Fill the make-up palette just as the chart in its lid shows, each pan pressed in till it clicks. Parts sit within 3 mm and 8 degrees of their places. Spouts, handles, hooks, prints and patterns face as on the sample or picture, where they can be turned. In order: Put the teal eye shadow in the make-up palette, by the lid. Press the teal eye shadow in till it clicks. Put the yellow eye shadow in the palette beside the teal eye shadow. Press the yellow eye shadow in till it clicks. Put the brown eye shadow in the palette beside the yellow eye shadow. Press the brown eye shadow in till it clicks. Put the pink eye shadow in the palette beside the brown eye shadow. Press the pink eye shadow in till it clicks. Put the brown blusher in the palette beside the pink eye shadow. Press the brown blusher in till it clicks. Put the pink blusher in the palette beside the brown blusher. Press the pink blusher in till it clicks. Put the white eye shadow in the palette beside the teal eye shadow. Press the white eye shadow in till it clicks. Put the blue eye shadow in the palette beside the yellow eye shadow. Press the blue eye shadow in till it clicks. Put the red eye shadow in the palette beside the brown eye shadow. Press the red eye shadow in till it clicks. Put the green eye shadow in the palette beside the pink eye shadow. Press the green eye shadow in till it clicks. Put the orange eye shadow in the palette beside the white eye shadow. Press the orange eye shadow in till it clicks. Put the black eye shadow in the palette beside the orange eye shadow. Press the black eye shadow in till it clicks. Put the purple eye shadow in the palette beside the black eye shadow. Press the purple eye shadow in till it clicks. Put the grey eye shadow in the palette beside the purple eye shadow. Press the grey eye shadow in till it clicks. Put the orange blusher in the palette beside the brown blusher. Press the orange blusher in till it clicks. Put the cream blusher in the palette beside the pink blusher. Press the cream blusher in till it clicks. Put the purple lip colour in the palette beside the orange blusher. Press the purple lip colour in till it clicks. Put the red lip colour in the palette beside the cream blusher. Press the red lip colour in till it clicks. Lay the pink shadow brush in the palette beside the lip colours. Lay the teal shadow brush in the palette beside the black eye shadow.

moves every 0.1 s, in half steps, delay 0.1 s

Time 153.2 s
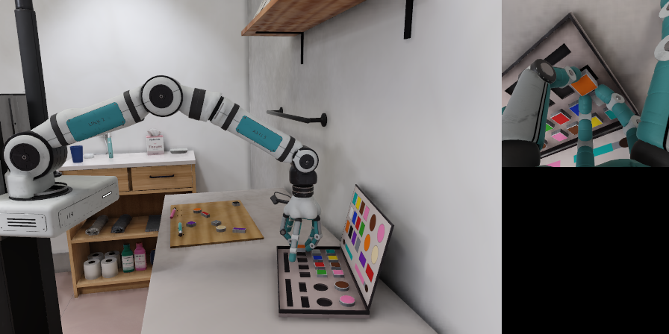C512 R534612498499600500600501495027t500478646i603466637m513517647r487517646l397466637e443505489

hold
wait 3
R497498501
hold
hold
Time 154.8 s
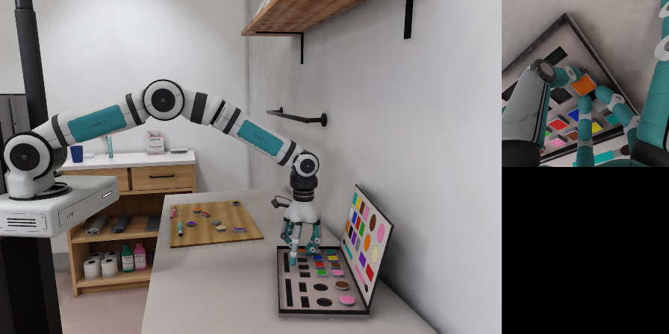C512 R535615499499600500600501494027t500478646i603466637m512517646r487517647l397466637e444507489

hold
R496498498t500501500m500499500r500499500
Rt500501500m500500501r500499500
Rt500499500m500501500r500501500
Rm501501500r499501500
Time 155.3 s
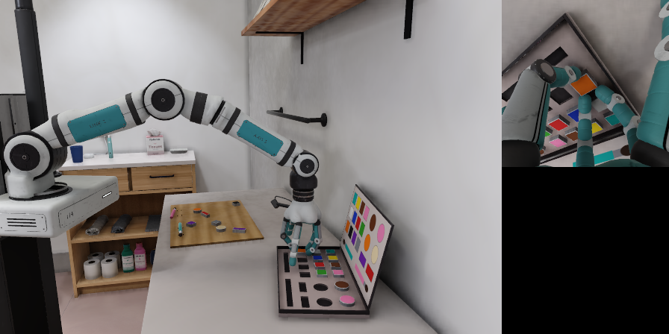C512 R535615499500600500600500494027t500477647i603466637m512517647r487517647l397466637e444507489

Rt500499500
Rt500498500m502502500r499502500
Rr498502500
Rm502502500
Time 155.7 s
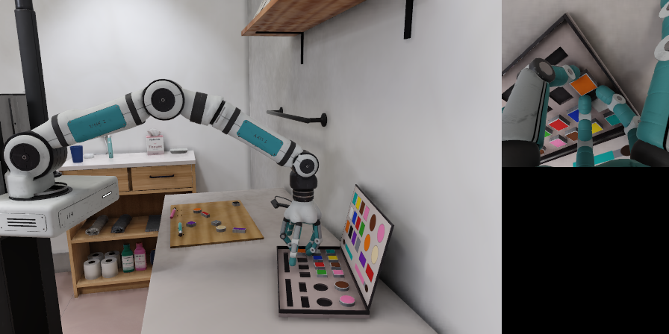C512 R535615499500600500600501494030t500476647i603466637m513518646r486518647l397466637e444507489

Rt500500499m502502500r498502500
R498496499t500502500i510497492m500500501r502499500l491497492
R498486499t500505500m497497501r504496500
R498474499t500508501m495494501r507493500
R496478498t500510500m493491500r507491500l496499497
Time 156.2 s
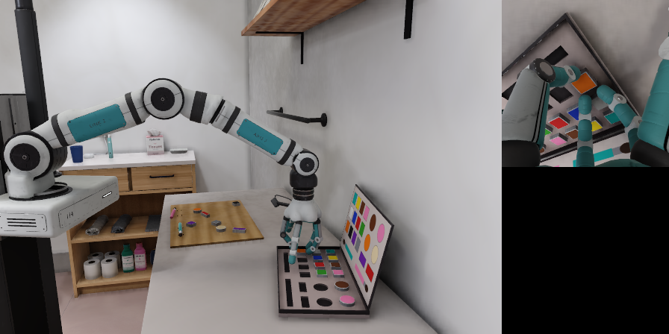C512 R535614499500600500600500494028t500478646i611464630m513518647r487517647l390464631e443507489

R496488498t500510500m496495500r504495500
R496494498t500505499m496495499r503495499
Rm498498499l501500501
R496498498t500502498i497501503m497496498r503496498l503501503
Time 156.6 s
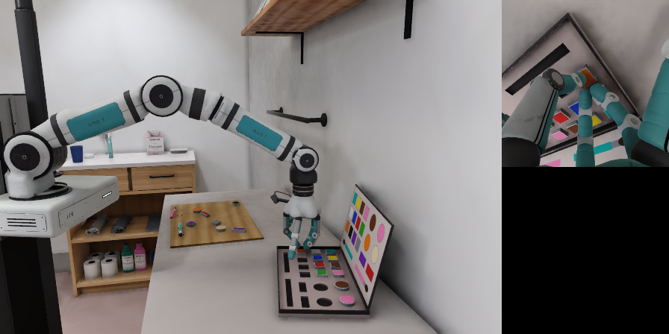C512 R534612499500600500600500494010t500488647i613463629m508512647r492511647l387463629e443505489

R496500498t500502501i500500501m498498500r501499500l501500500
R496502498t500502500i498500502m499498499r502499499l501500501
R496504498t500501500i496501503m499499499r502499499l502501502
R496508498i500500499m499500500r501500500l499500499
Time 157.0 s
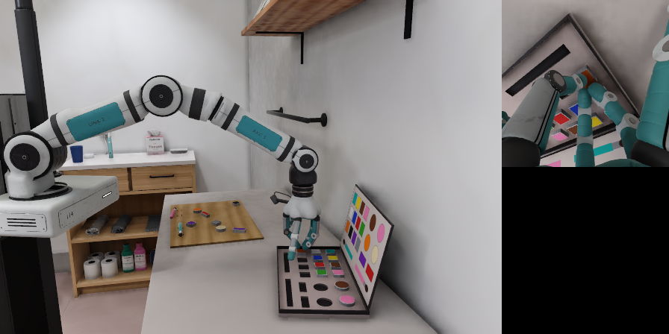C512 R534612499499600500600501494005t500490646i611464631m507509646r493508646l388464630e443505489

R498512499t500500501i504499496l499500499
R498522499i507498493
R496534498m499500501
R496546498500500500500i504499496r501502501
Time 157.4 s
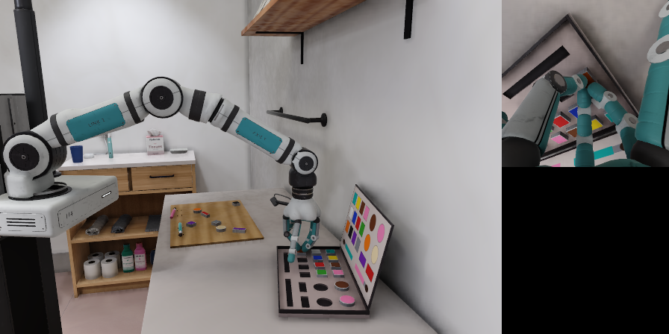C512 R534614499500600500600500494004t500490646i609464632m507508646r493507646l388464630e443506489

R496556498t500499501m499501501
R496558498r501503501
Rm498501501
hold
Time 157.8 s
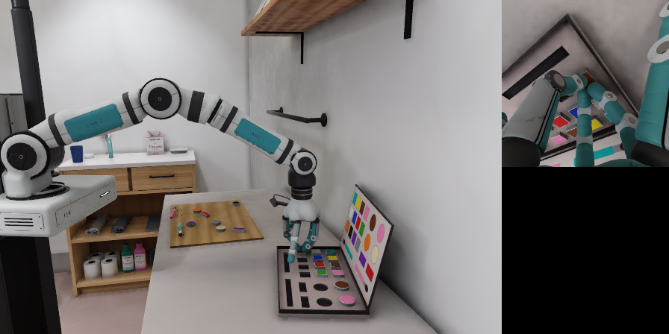C512 R534614499501600500600499494004t500490646i610465632m507508646r493507646l388464629e444507489

Rt500499501m498502501r502504501
R496554498
R496544498
R496528498t500499502r502505502
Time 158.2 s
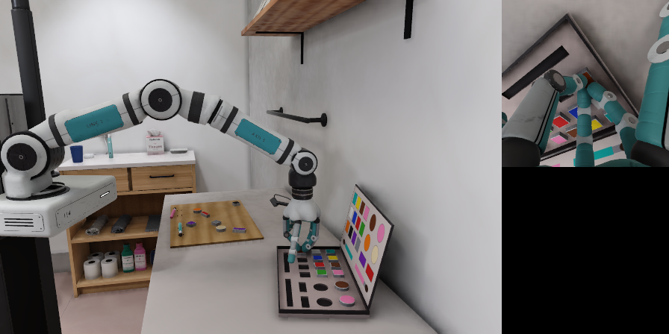C512 R534614499501600500600499494004t500490646i610465632m507507646r493507646l388464629e444508489

R496506500
R495482502t500496502m499505502r501508502
R491464511500496500500t500491501m502508501r497508501
R485456524501492498500t500490499m504507499r495507499
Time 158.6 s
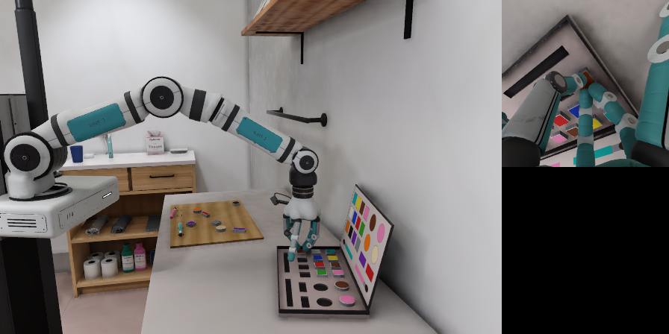C512 R534612499499600500600501494010t500488648i610465632m507511648r493512648l388464629e443506489

R473470545501490498500t500490499m506507499r493506499
R466488566500490500500t500490499m508508499r493507499
R460498585500490500500
R457500595500488500500r497504500
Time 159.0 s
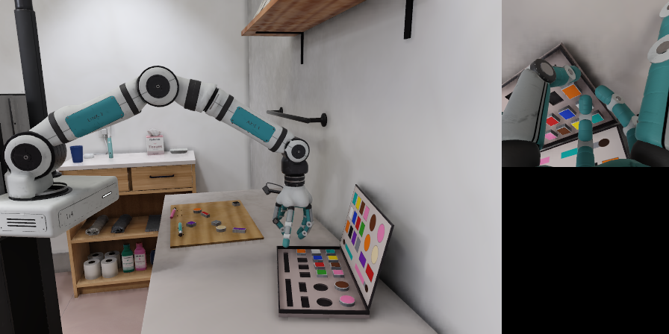C512 R529607511500600500600500502031t500476647i610465632m513519646r487519646l387464629e439499493

R453498597500488500500
R453498597500488500500
R453498597500488500500
R455496598500488500500
